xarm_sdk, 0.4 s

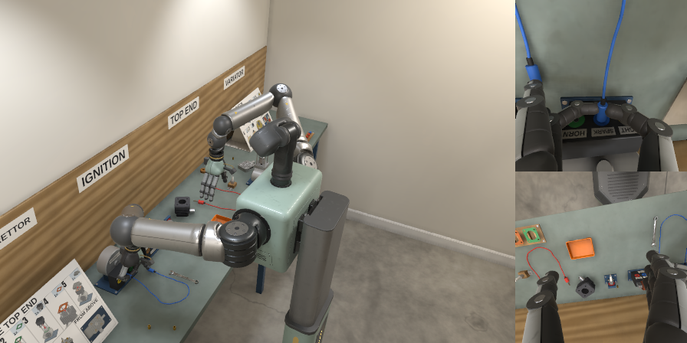R 430 -226 313, 0 0 -100, 0 100 0, 126, tips 0 -75 145, 23 74 147, 0 74 147, -23 74 147. L 587 166 43, 9 13 -99, -7 99 13, 5, tips 0 14 127, 23 -89 140, 0 -9 129, -23 -86 142. Base. Camera -356 1057 1362, 36 -76 -54, -89 -46 7
right.set_servo_cartesian([430.0, -225.6, 313.2, 179.9, -0.1, 180.0])
right.set_gripper_position(850)
right.move_thumb(0.0, -75.3, 145.1)
right.move_index(23.0, 73.6, 146.7)
right.move_middle(0.0, 73.6, 146.7)
right.move_ring(-23.0, 73.6, 146.7)
left.set_servo_cartesian([586.7, 165.9, 42.6, 172.7, 5.6, -176.9])
left.set_gripper_position(37)
left.move_thumb(0.0, 14.0, 127.1)
left.move_index(23.0, -88.6, 140.3)
left.move_middle(0.0, -9.1, 129.4)
left.move_ring(-23.0, -86.2, 141.8)
base.move(0.0, 0.0, 0.0)

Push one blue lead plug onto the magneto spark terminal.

right.set_servo_cartesian([430.3, -225.4, 313.3, 180.0, -0.1, 180.0])
left.set_servo_cartesian([584.0, 165.6, 42.3, 172.8, 5.5, -176.6])
left.set_gripper_position(0)
left.move_thumb(0.0, -8.1, 110.9)
left.move_index(23.0, -89.1, 140.1)
left.move_middle(0.0, 24.6, 98.3)
left.move_ring(-23.0, -88.4, 139.7)
base.move(0.5, 0.0, 0.0)
